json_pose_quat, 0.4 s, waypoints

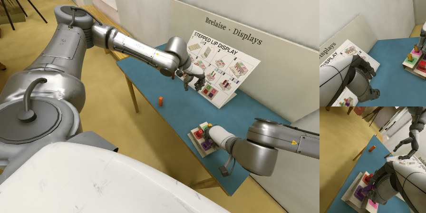R 402 -76 101, 18 -9 -98, 58 82 3, 15, tips 16 35 134, 25 66 135, 6 67 135, -11 61 131. L 591 100 192, 0 0 -100, -58 81 0, 38, tips 14 -24 134, 25 -78 135, 6 -77 135, -12 -78 132. Base. Camera 120 35 647, 51 28 -81, 48 -88 0
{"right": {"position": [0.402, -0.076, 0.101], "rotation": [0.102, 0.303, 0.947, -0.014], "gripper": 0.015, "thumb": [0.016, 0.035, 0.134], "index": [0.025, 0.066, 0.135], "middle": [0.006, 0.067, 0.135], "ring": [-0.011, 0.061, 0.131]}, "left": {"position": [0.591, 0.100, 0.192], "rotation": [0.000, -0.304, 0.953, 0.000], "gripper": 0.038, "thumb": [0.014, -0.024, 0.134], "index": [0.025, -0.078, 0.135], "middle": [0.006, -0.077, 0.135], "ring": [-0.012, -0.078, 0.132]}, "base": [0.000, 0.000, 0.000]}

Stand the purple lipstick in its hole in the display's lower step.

{"right": {"position": [0.402, -0.076, 0.075], "gripper": 0.000, "thumb": [0.012, 0.051, 0.129], "index": [0.024, 0.057, 0.132], "middle": [0.006, 0.061, 0.133]}, "left": {"index": [0.025, -0.077, 0.136], "middle": [0.006, -0.078, 0.135], "ring": [-0.012, -0.079, 0.132]}}
